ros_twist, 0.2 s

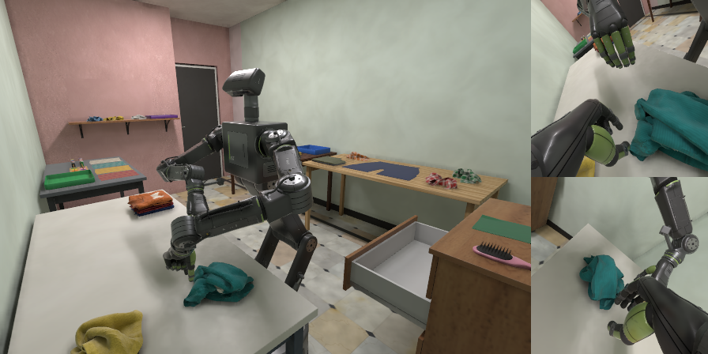R 340 117 924, 15 -1 -99, 19 98 2, 31, tips 15 24 124, 21 69 125, 4 70 125, -12 70 122, -28 72 109. L 448 266 877, -6 0 -100, -1 100 0, 12, tips 15 -28 124, 15 -67 125, 6 -44 74, -10 -40 66, -21 -39 60. Base. Camera 656 955 1370, -57 -78 -27, -80 60 -2

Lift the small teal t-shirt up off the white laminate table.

right_twist: {linear: {x: -0.002, y: 0.001, z: 0.001}, angular: {x: 0.00, y: 0.00, z: 0.00}}
right_gripper: {position: 0.031}
right_thumb: {thumb_x: 0.000, thumb_y: 0.000, thumb_z: 0.000}
right_index: {index_x: 0.000, index_y: 0.000, index_z: 0.000}
right_middle: {middle_x: 0.000, middle_y: 0.000, middle_z: 0.000}
right_ring: {ring_x: 0.000, ring_y: 0.000, ring_z: 0.000}
right_little: {little_x: 0.000, little_y: 0.000, little_z: 0.000}
left_twist: {linear: {x: 0.004, y: -0.024, z: -0.106}, angular: {x: 0.00, y: 0.06, z: -0.08}}
left_gripper: {position: 0.016}
left_thumb: {thumb_x: 0.000, thumb_y: 0.000, thumb_z: 0.000}
left_index: {index_x: 0.000, index_y: 0.000, index_z: 0.000}
left_middle: {middle_x: 0.000, middle_y: 0.000, middle_z: 0.000}
left_ring: {ring_x: 0.000, ring_y: 0.000, ring_z: 0.000}
left_little: {little_x: 0.000, little_y: 0.000, little_z: 0.000}
cmd_vel: {linear: {x: 0.000, y: 0.000}, angular: {z: 0.00}}
